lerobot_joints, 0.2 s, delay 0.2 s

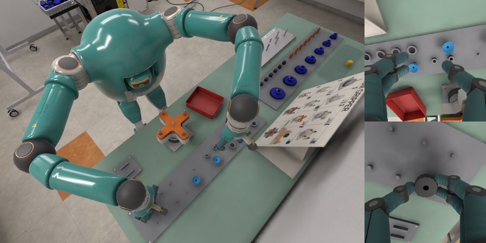R joints 106 63 -73 80 -87 88 -82, 603 -241 42, 1 0 -100, 55 -84 0, 29, tips 0 -24 145, 12 22 146, -12 23 147. L joints 131 46 -94 69 -71 88 -46, 611 111 132, 1 6 -100, -8 -100 -6, 51, tips 0 35 145, 12 -34 147, -12 -33 146. Torso joints 373. Base. Camera 745 -158 756, -43 25 -87, 57 82 -5
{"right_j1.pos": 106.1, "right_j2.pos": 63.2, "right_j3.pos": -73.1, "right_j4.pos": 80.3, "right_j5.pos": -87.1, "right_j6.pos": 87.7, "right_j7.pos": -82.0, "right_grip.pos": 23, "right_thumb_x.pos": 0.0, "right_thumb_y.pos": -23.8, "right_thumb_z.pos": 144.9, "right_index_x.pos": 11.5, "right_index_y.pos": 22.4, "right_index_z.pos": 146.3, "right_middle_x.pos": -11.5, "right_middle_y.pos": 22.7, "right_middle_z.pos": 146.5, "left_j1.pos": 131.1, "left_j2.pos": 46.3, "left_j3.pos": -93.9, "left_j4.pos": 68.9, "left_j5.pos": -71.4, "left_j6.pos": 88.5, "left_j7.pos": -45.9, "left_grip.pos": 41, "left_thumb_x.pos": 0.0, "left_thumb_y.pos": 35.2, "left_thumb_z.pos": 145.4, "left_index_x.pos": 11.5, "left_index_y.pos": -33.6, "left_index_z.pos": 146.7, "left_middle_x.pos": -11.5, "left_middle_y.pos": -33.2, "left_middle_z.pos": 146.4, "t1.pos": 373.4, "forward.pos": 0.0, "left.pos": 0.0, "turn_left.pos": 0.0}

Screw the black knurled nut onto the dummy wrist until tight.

{"right_j1.pos": 108.7, "right_j2.pos": 63.8, "right_j3.pos": -71.3, "right_j4.pos": 85.7, "right_j5.pos": -85.2, "right_j6.pos": 91.2, "right_j7.pos": -91.5, "right_grip.pos": 11, "right_thumb_x.pos": 0.0, "right_thumb_y.pos": -8.7, "right_thumb_z.pos": 139.9, "right_index_x.pos": 11.5, "right_index_y.pos": 10.8, "right_index_z.pos": 142.8, "right_middle_x.pos": -11.5, "right_middle_y.pos": 11.0, "right_middle_z.pos": 142.7, "left_j1.pos": 131.1, "left_j2.pos": 46.3, "left_j3.pos": -93.9, "left_j4.pos": 68.9, "left_j5.pos": -71.4, "left_j6.pos": 88.5, "left_j7.pos": -45.9, "left_grip.pos": 41, "left_thumb_x.pos": 0.0, "left_thumb_y.pos": 35.5, "left_thumb_z.pos": 145.4, "left_index_x.pos": 11.5, "left_index_y.pos": -34.2, "left_index_z.pos": 146.7, "left_middle_x.pos": -11.5, "left_middle_y.pos": -33.4, "left_middle_z.pos": 146.4, "t1.pos": 373.4, "forward.pos": 0.2, "left.pos": 0.1, "turn_left.pos": 0.0}
